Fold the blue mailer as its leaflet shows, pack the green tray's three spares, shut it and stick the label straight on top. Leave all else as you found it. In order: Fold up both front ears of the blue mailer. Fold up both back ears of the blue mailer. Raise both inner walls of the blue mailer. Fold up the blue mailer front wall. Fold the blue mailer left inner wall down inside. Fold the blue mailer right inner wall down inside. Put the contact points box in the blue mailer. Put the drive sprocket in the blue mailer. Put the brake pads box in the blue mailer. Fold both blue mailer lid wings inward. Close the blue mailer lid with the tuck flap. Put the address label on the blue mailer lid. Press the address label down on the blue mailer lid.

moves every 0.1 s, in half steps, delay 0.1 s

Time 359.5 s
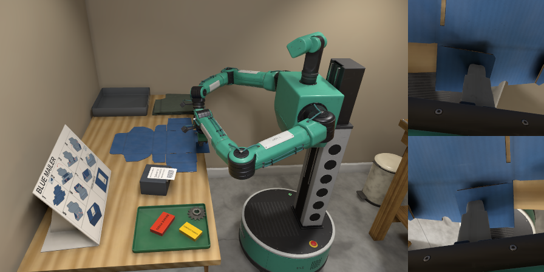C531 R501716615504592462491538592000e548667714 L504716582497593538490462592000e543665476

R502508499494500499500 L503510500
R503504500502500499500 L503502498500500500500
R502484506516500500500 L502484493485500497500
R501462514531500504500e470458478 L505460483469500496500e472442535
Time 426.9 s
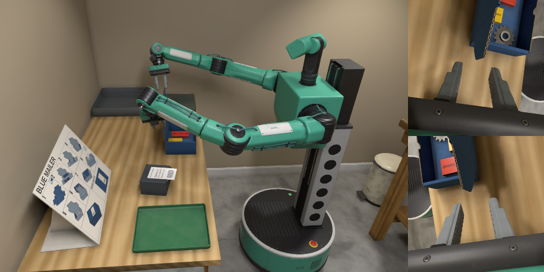C531 R447663645516586451401515494035e528640685 L455670546511585551599484505037e535647491

hold
hold
hold
hold
L504502499
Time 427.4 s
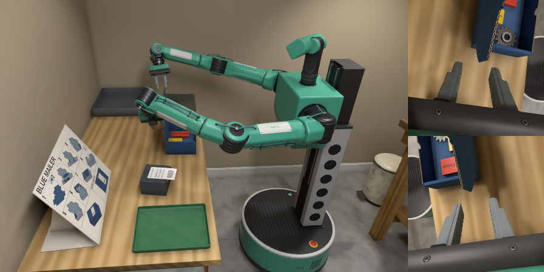C531 R447663645516586451401515494035e528640685 L455670546511586550599485505037e535647492

hold
hold
hold
R517522486500504510500 L512512508500506513497
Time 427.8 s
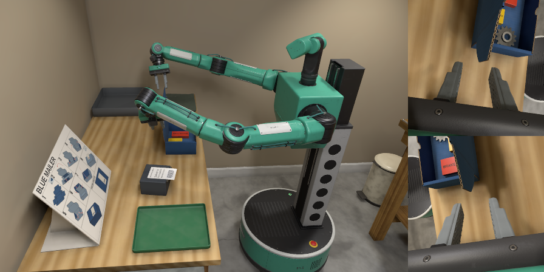C531 R447663645516586451401515494035e528640685 L455670546511586550599485505037e535647491

R531546475499506518497 L521528517500510523500e514528456
R536556471499506518500 L521534519501508520500
R531552468500504516494 L512528518500504510492
R518550471499502508500 L505530516501502504500
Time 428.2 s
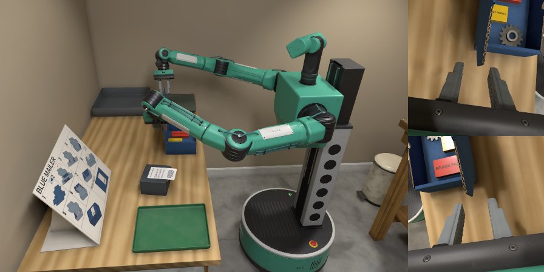C531 R453672640505587451400504498025e536649701 L458676550502587550600497500026e538653484

R509544475498500504488 L502530516500500503488
R505528481498500501500 L503522510501500502500
R504512489500500500486e499504496 L505510506501500502486
R503500495e498498494 L504500502
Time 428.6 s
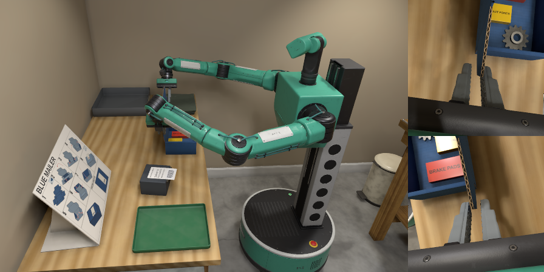C531 R454681636502587450400501498013e536653702 L458681553502587550600499500014e538655484

R503500498500502500500e496498495 L504500502500498500500
R508500497500514500500 L510500503500478500500
R515498496500532500500 L521500504500452500500e523508451
R525498493502556499500 L532500508500432500500e530502438
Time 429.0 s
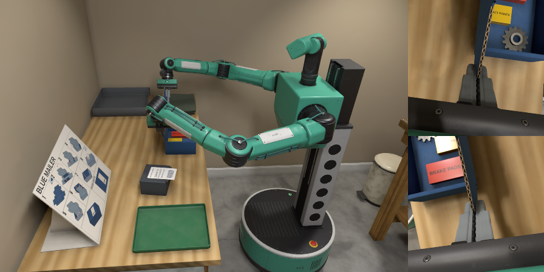C531 R455681635498587450400501505002e539653706 L459681553496587550599498511002e541657478

R534498488503574500500 L537500514500420500500e527500448
R536498481503586500500 L537500521498412501500e521492463
R534500475503592500500 L534500527497408500500
R532500469501594502500 L529500530498408501500
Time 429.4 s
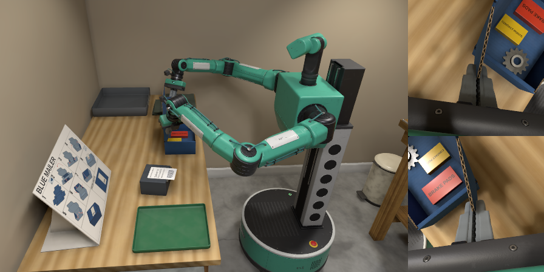C531 R462681633472587459418501557002e547650716 L466681556468587538576499565002e546655469

R528500468500592503500 L525502534500410503500
R524504466499586508500 L523504535502414509500
R522506467498580514500 L522508534501420514500
R523512474495566522500 L521514527503436523500
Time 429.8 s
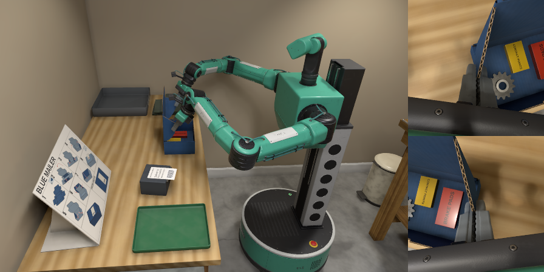C531 R468682626449584484469499595002e544648712 L472682564448585511521501598002e541652477

R525516483495548532500 L522518518505452532500
R525520493496528537500e495514491 L523522507503472539500e496518508
R523522500497514541500e509524511 L523526500500488541500e503520495
R521522504500504541500 L520526497498498540500
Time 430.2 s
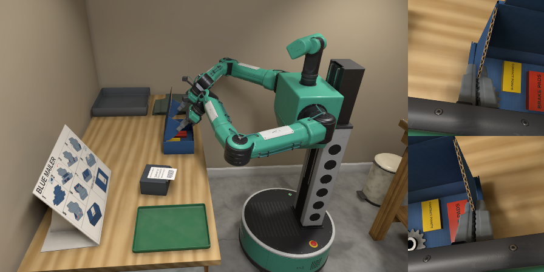C531 R473686622428569497497501600002e544651712 L476686568428569496493499600002e540655480

R519524505503500539500 L519528495497500538500
R515526506503500539500 L517528492497500538500
R513526507501500537520 L515528490496500537500
R511516507501500524500 L512518493497500525500
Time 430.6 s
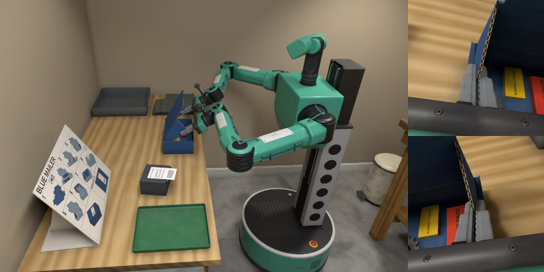C531 R477691622411546495495501600002e548661716 L480691568411546496495499600002e542662478

R504506505503502510500 L506508495
hold
R504498499
R530486499
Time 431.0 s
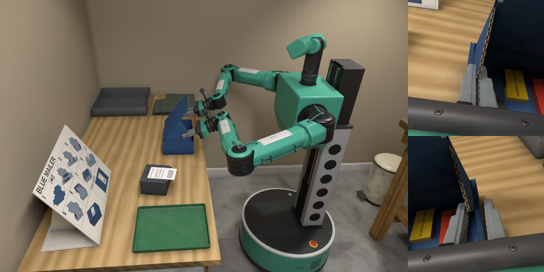C531 R477693623408539496495500600022e548662716 L481693567408539495495500600002e542663477

R561472503502498499511e512484511
R561454523520488484500
R543442545544474462515
R526432548557462450500
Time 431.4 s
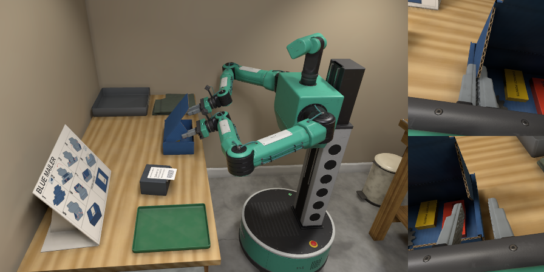C531 R487686627412546495489490599041e554652722 L481693567408539496495500600002e542663477

R514428537556454448509
R497424515551446449500
R481420492544440450508
R473418478539438449500
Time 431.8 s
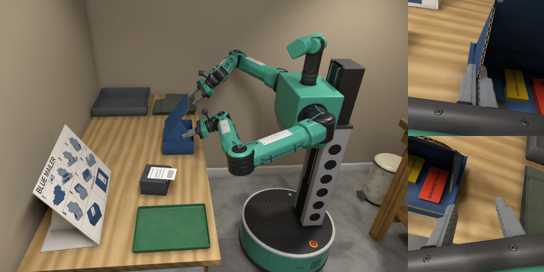C531 R488671633437577492448465578059e556636722 L481693567408539495495500600002e542663477

R471416477537438447507
R469422468536436449500e432436405
R465436456531436452500e428444386
R458462431523440459500e424464372
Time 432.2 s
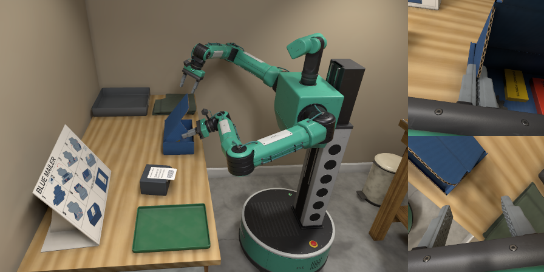C531 R481655628473596495409477535066e543623703 L481693567408539495495500600002e542663477

R451492406514446466500e422488360
R459530397507460477500e435508373
R475554405503474485500e452522398
R491546438501486492500
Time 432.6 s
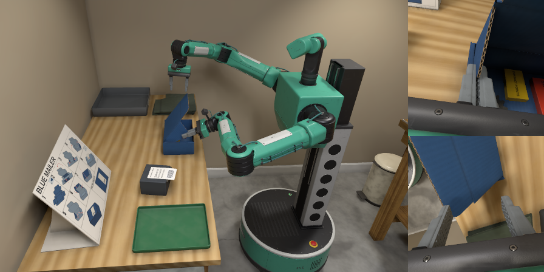C531 R472656609497600499400497499066e530622677 L481693567408539496495500600002e542663478

R499518476
R502502499
R502498503501500502500
hold
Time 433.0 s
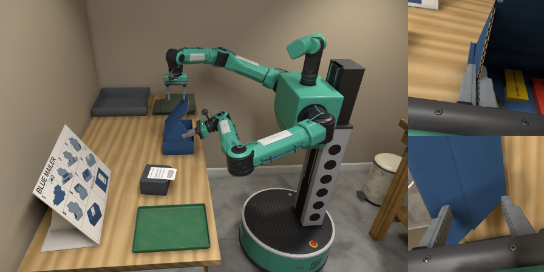C531 R471660603500600500400500495066e528624675 L481693567408539496495500600002e542663477

hold
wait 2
R500498500
hold
hold
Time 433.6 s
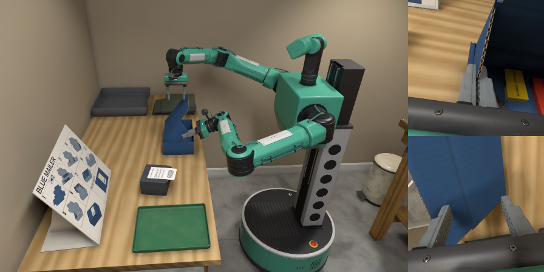C531 R471660603500600500400500495066e528624674 L481693567408539496495500600002e542663477

hold
R502502496500496500500
R504508492500494500500
R516516495
R527522499
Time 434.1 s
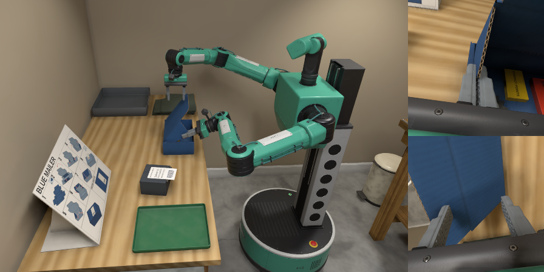C531 R471661602500600500400500493066e528624674 L481693567408539496495500600002e542663477

R530530502
R527538502
R517544502
R508544501
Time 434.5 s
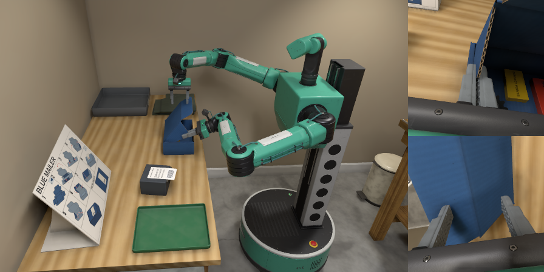C531 R476667602500600500400500493066e528628679 L481694567408538496495500600002e542664477

R498542501e497518502
R492536499500500503492e496514498
R490530500499500506500e496510498
R490526500500500510481e499512506
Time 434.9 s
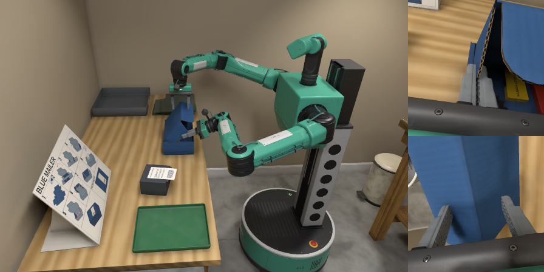C531 R476675602500600500400500493059e528631679 L481693567408539495495500600002e542663478

R493520501500500516500
R494514502499500518490
R497510502499500521500
R496508501500500526490
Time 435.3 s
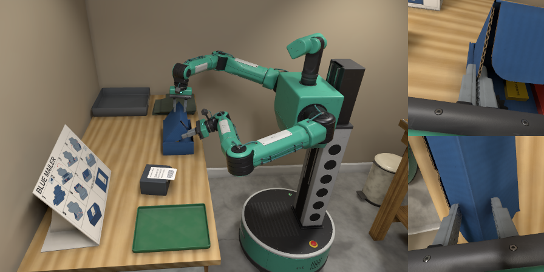C531 R475677602490599499401490492039e529631683 L480693567408539494494501600002e542663478

R491508502499500537490
R487506500498500545490
R486504501498502545490
R487502500498502540490e511496520 L503496500503502500520
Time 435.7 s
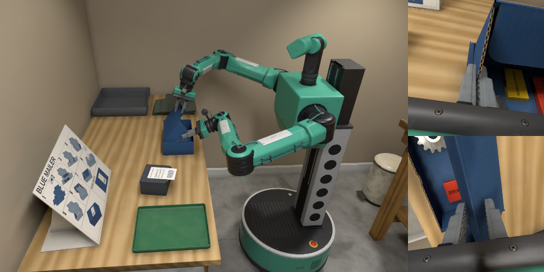C531 R473678602463593497407463492020e532632689 L480694567408539495494501600002e542663478

R487500500498500532490e507498512
R494500499499500521493 L508496501
R497502500499500511494 L532488502e500492497
R501504502499502508500 L561474503500500500500e499486498
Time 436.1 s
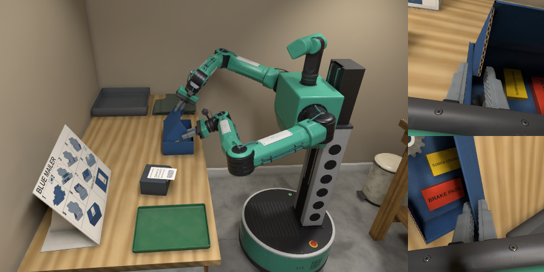C531 R471678602445584496417445493006e533631692 L482693567408539496495500600022e542663477

R517520502498502527500 L581464502e498488501
R534536504499502550500 L582466496496502501500e500484497
R539548504498500558500 L559474465471518502503e520460458
R532550502496500557500 L530486428445534505504e547436411
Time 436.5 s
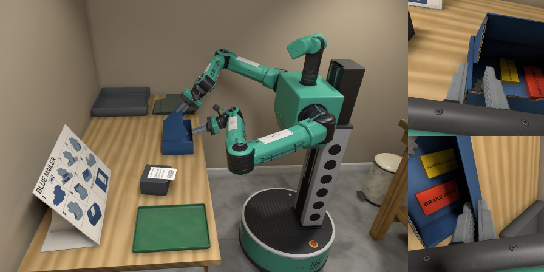C531 R475682603426567495433426494006e535635696 L498686567408538497498503600022e543657474

R526544500497500548500 L512490403431542506500e576430386
R520538499497500541500 L507492397430542505500e595434378
R513530500496500531500 L498490389437540504500e616440382
R509522498498500517512 L488492382443536505504e631454388
